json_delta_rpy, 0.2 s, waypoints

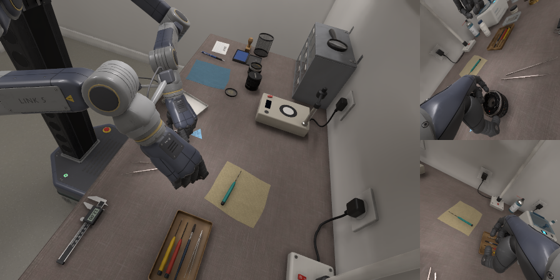R 609 -342 162, 2 15 -99, 99 -17 0, 13, tips 17 28 106, 18 67 108, 7 44 74, -10 41 66, -22 39 59. L 520 -154 36, 0 0 -100, -81 58 0, 40, tips 15 -9 116, 15 -85 117, 6 -43 74, -10 -40 66, -22 -39 60. Camera 685 -605 596, -8 65 -75, 94 30 16

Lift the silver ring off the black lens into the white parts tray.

{"right": {"thumb": {"thumb_x": -0.1, "thumb_y": -0.2, "thumb_z": 0.0}, "index": {"index_x": 0.0, "index_y": 0.1, "index_z": 0.0}, "middle": {"middle_x": 0.0, "middle_y": -0.4, "middle_z": -0.7}, "ring": {"ring_x": 0.1, "ring_y": 0.1, "ring_z": -0.8}, "little": {"little_x": 0.4, "little_y": 0.5, "little_z": -0.3}}, "left": {"position": {"x": 0.2, "y": 0.2, "z": 0.1}, "grip": 0.40, "thumb": {"thumb_x": -0.1, "thumb_y": -2.5, "thumb_z": -3.5}, "index": {"index_x": 0.0, "index_y": 3.0, "index_z": -3.5}, "middle": {"middle_x": 0.0, "middle_y": 0.0, "middle_z": 0.1}, "ring": {"ring_x": 0.0, "ring_y": 0.0, "ring_z": 0.1}, "little": {"little_x": 0.3, "little_y": -0.2, "little_z": 0.0}}}
